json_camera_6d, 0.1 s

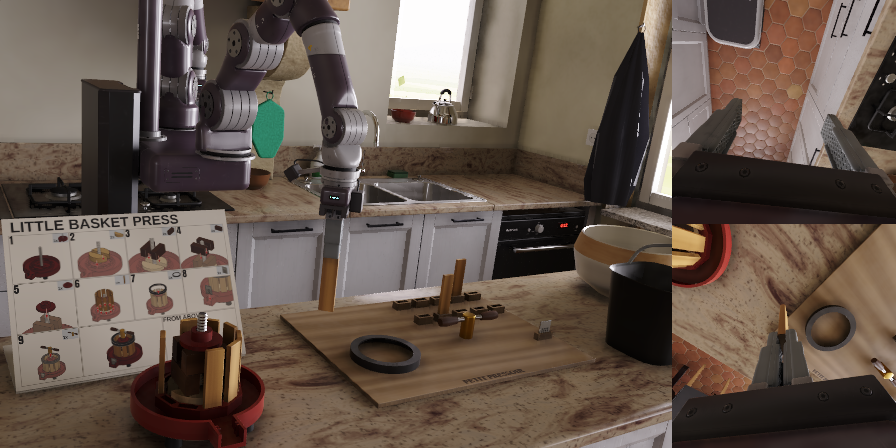R -7 48 1242, -10 96 25, 13 -23 96, 8. L -433 -314 2061, -10 96 26, -50 -27 82, 94. Base. Camera 623, 10 -96 -26
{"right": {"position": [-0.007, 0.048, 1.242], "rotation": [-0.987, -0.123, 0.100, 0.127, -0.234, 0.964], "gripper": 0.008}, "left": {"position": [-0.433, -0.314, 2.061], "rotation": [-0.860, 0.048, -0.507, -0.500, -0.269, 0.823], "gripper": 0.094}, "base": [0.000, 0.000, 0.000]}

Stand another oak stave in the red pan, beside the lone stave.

{"right": {"position": [-0.037, 0.049, 1.192], "rotation": [-0.968, -0.147, 0.204, 0.231, -0.206, 0.951], "gripper": 0.000}, "left": {"position": [-0.433, -0.314, 2.061], "rotation": [-0.860, 0.048, -0.507, -0.500, -0.269, 0.823], "gripper": 0.094}, "base": [0.000, 0.000, 0.000]}
